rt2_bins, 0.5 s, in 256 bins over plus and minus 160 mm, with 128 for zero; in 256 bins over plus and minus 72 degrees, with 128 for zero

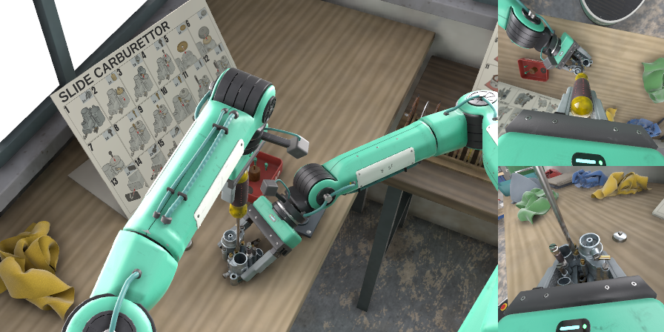R 560 -60 20, 29 84 -46, 94 -33 0, 75. L 557 -59 247, 10 1 -100, -17 99 0, 31. Base. Camera 139 433 1053, 40 -51 -76, -79 -61 -1

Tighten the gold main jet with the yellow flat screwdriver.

0 128 128 128 128 128 128 104 128 127 133 128 128 75 255 128 128 128
